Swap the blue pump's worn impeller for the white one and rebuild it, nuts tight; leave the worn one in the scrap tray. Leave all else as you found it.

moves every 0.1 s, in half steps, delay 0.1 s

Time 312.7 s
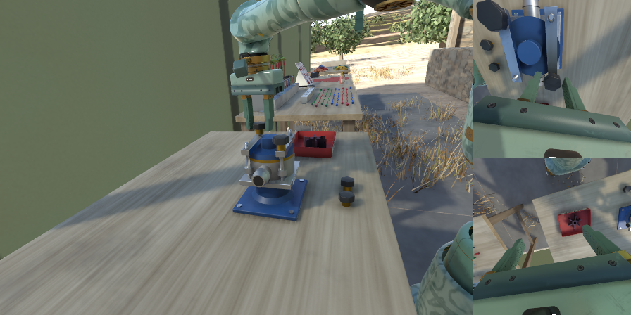C521 R596487468500600500459500409110e656452504 L509540393500600499413500550042e545480331

L502498500500384500500
L500500500500382500500
L500500500500382500500
L502498500500400500460
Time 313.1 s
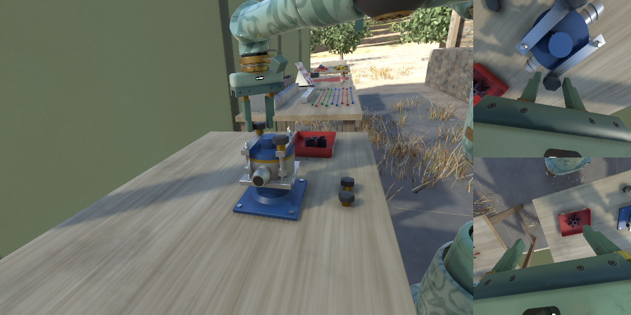C521 R596487468500600500459500409110e656452504 L509540393500600499407499463042e545482331

L502498500500484500500
L500500500502572500500
L500500500500610500500
L502500500500618500500
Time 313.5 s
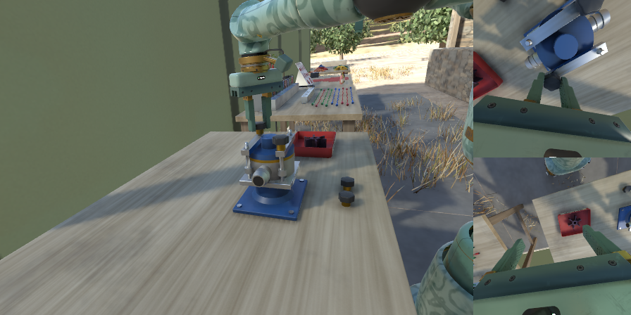C521 R597487467500600500459500409110e656452504 L509540393500600499405500470029e545483331

L502500500500618500500
L502498500500616500500
L502498500500616500500
L502498500500618500500
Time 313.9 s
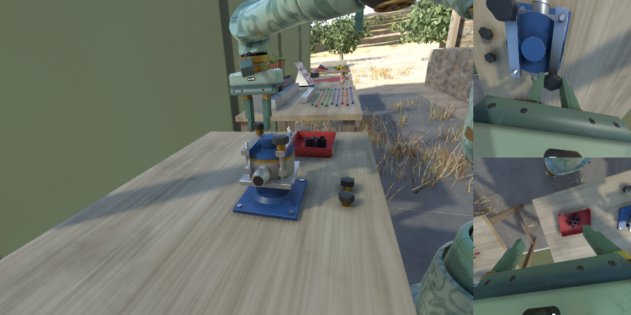C521 R596487468500600500459500409110e656452504 L509540393500600499417500555029e545480331

L502498500500618500500
L502498500500618500500
L504498499500618500500
L504498499500616500500
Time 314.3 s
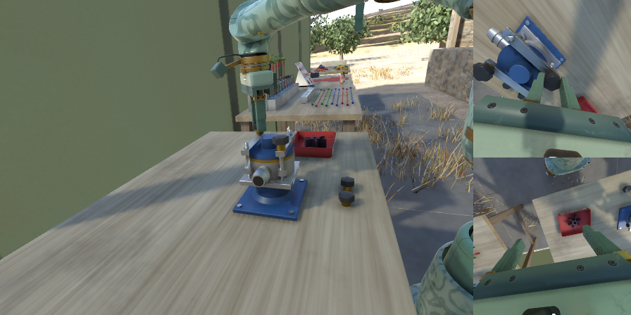C521 R596487468500600500459500409110e656452504 L508540393500600499492501600029e545477332

L504498499500616500500
L504498497500616500500
L504498497500618500500
L504498497500618500500
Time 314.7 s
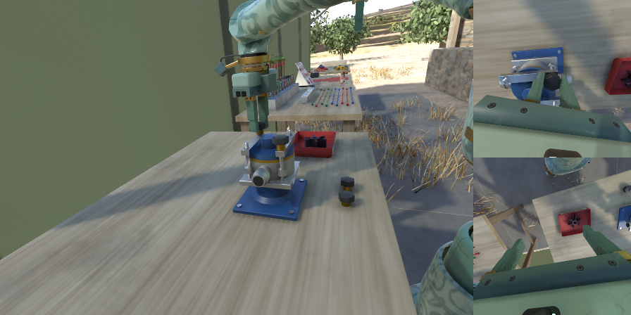C521 R596487468500600500459500409110e656452504 L509540393500600499573500569029e546475332

L504498497500616500500
L504498497500616500500
L502498498500616500500
L502498498500616500500
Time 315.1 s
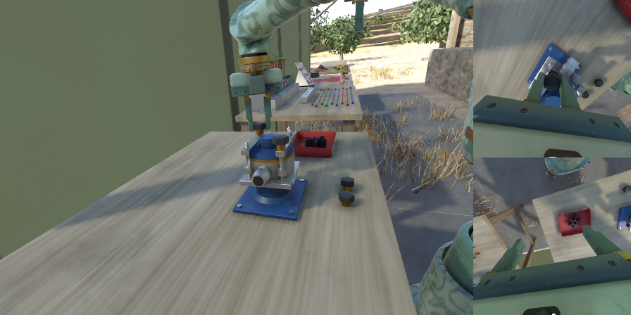C521 R596487468500600500459500409110e656452504 L509540393500600499599500486029e546473333

L502498498500616500500
L502498498500618500500
L502498498500618500500
L502498498500616500500
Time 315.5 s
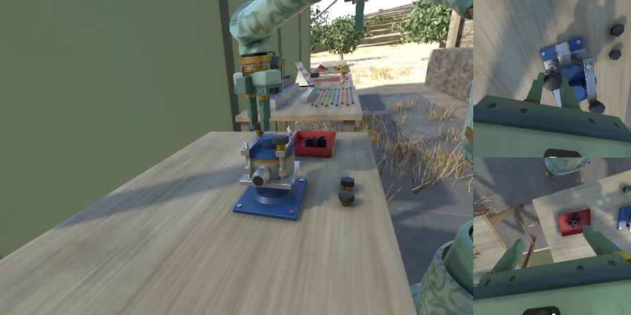C521 R596487468500600500459500409110e656452504 L509540393500600499551499414029e546472333

L502498498500618500500
L502498498500600500512
L502498498500518500500
L502498498500430500500
